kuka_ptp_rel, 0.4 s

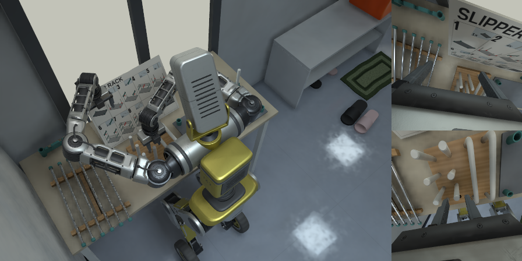R joints 102 -7 -97 104 100 -79 111, 261 108 167, 0 0 -100, -3 -100 0, 38. L joints 109 40 -104 85 105 -90 44, 500 210 245, 0 0 -100, 0 -100 0, 110. Torso joints 338. Base. Camera -480 482 1573, 41 -34 -85, -64 -77 0

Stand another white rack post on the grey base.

R: PTP_REL {A1 -3.40, A2 -1.22, A3 -4.44, A4 -0.39, A5 -4.55, A6 3.00, A7 1.10}
